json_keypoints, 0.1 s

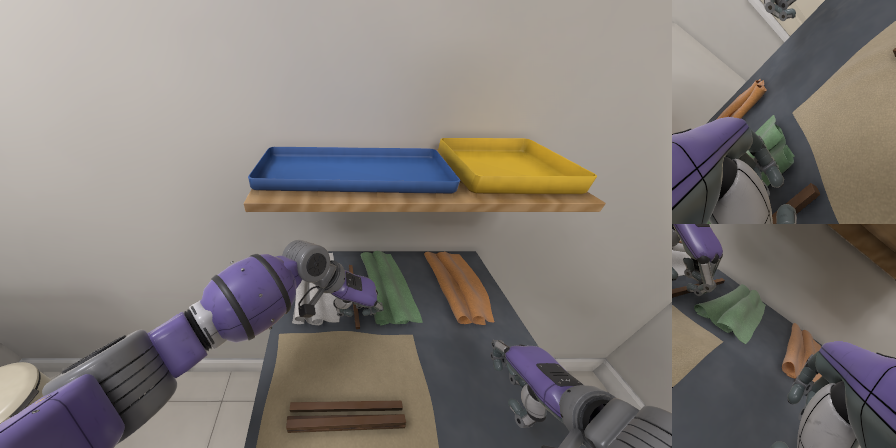R 382 -285 59, 18 0 -98, 98 1 18, 25, tips 16 19 106, 17 74 108, 6 43 74, -10 40 66. L 552 -49 18, 17 0 -99, -4 100 -1, 10, tips 18 -29 107, 18 -65 108, 6 -43 75, -10 -40 66. Base. Head 0 36. Camera 183 0 542, 81 0 -58, 0 -100 0
{"right": {"points": [360.5, -285.0, 176.7, 359.6, -285.4, 54.6, 403.4, -285.1, 62.5], "thumb": [16.1, 19.1, 106.3], "index": [16.7, 73.9, 107.7], "middle": [5.8, 43.2, 74.2], "ring": [-9.8, 40.5, 65.5]}, "left": {"points": [531.2, -48.6, 136.3, 551.2, -33.9, 17.9, 552.4, -63.6, 18.2], "thumb": [17.6, -29.2, 106.6], "index": [17.6, -64.8, 108.0], "middle": [6.1, -43.2, 74.6], "ring": [-10.0, -40.2, 65.8]}, "base": [0.0, 0.0, 0.000], "head": [0.002, 0.622]}

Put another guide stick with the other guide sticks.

{"right": {"points": [360.3, -284.8, 176.5, 359.5, -285.2, 54.4, 403.2, -285.0, 62.2], "thumb": [16.0, 18.9, 106.3], "index": [16.7, 74.0, 107.7], "middle": [5.7, 43.3, 74.3], "ring": [-9.8, 40.5, 64.8]}, "left": {"points": [544.2, -48.5, 135.3, 564.2, -33.8, 16.9, 565.4, -63.7, 17.2], "thumb": [17.6, -29.0, 106.7], "index": [17.3, -64.9, 108.3], "middle": [6.1, -43.2, 74.7], "ring": [-10.0, -40.1, 65.5]}, "base": [-0.1, 0.1, 0.000], "head": [0.004, 0.622]}
